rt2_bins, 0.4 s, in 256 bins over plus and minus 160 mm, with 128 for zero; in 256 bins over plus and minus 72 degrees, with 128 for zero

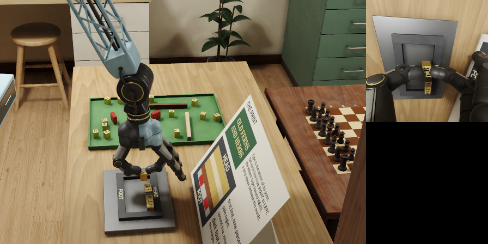R 583 -32 69, 7 1 -100, 98 16 7, 10, tips 0 -19 158, 30 97 176, 0 15 161, -30 100 175. Camera 698 -1245 1030, -1 84 -55, 100 3 3

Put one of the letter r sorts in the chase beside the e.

0 132 128 123 128 128 128 255 128 128 128 128 128 128 128 128 128 128 128 128
